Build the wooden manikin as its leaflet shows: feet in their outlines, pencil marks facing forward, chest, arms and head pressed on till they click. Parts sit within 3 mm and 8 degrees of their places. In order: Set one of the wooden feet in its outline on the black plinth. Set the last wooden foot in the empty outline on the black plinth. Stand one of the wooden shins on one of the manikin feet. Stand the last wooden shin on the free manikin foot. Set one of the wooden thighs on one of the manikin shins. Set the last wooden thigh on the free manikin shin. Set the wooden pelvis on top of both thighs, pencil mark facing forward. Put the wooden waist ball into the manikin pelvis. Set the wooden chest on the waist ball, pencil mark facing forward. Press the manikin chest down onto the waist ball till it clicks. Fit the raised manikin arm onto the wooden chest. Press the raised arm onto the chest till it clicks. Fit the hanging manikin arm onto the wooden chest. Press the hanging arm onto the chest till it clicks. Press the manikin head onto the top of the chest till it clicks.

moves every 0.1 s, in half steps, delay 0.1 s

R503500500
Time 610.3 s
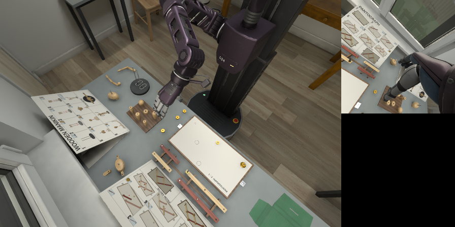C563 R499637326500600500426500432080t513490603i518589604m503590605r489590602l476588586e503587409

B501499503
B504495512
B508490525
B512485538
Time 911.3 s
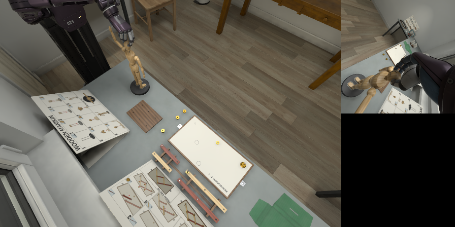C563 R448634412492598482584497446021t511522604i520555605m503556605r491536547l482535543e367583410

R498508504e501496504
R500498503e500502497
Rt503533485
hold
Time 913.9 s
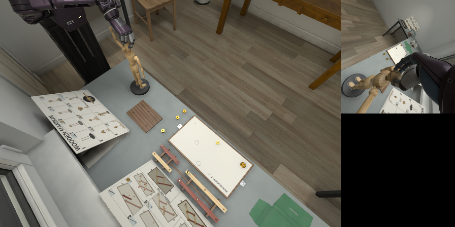C563 R447637413492598482584497446020t510522604i520555605m503557605r491536547l482535543e368585409

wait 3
Rt505526490i498487496m501486494
R500498503t502509498i499495499m501495499
Rt500499500i500501500m500501500
Rt500497500i500503500m500503500
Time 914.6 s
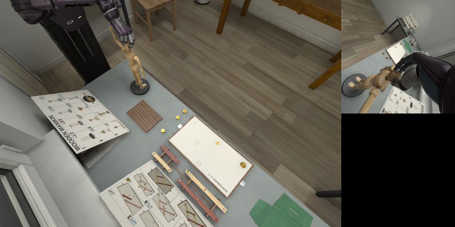C563 R447637413491598482582497443021t511522604i520555605m503557605r491536547l482535543e369584410

Rt500496500i500505500m499505500
Rt501484499i500517499m500517499r500498502l500498502
Rt502474500i500527500m501527499r500499503l500499502
Rt502474499i500527499m502526499r500498506l500498504
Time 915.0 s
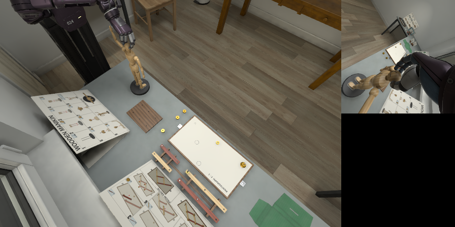C563 R447637413491598482582497443044t511511604i520568605m503569606r491535548l482534544e369584410

hold
Rm501506500r500500503l500500501
Rr500500502l501500501
Rm501500500r500500502l501500501
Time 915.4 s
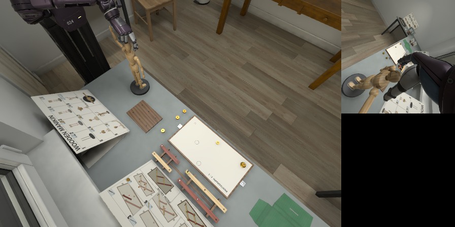C563 R447637413491598482582497443080t513489603i520590604m504590605r491534554l482533547e369584410

hold
R500500503l500500501
Rl500500501
Rl500500501
R500496503l500500501
R502480506
R501462507e497480515
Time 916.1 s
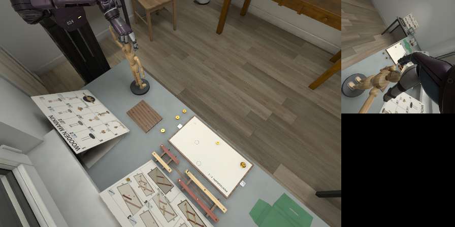C563 R448636413491598482582497443080t513489603i520590604m505590605r491534555l482533549e369584410

R493444501l501500501e485464520
R481432490e470458514
R468426477e459464500
R462432469e456472490
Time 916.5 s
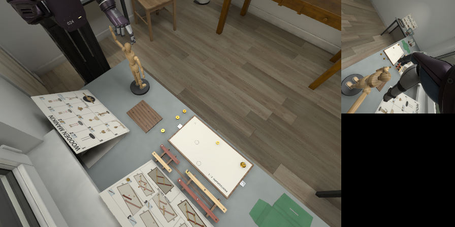C563 R446625411491598482582497443080t513489603i520590604m505590605r491534555l482533550e366579413

R465442469e459472494
R473456476e467472504
R486474489
hold
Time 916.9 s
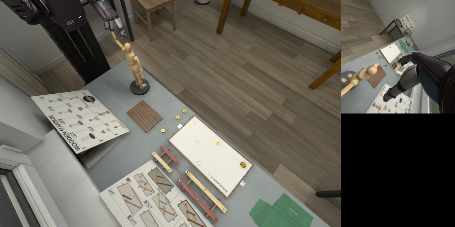C563 R439615406491598482582497443080t513489603i520590604m505590605r491534555l482533550e358573412

R500498503
hold
hold
hold
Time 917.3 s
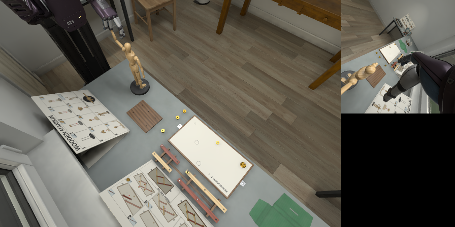C563 R439614405491598482582497443080t513489603i520590604m505590605r491534555l482533550e357572412

hold
hold
hold
hold
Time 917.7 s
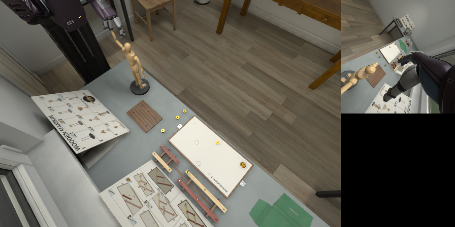C563 R439614405491598482582497443080t513489603i520590604m505590605r491534555l482533550e357572412

hold
hold
hold
hold
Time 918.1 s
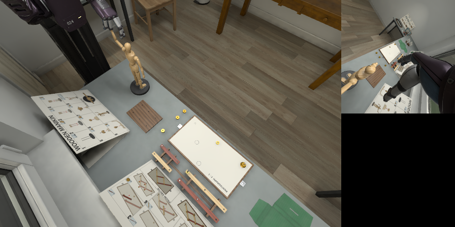C563 R439614405491598482582497443080t513489603i520590604m505590605r491534555l482533550e357572412

done
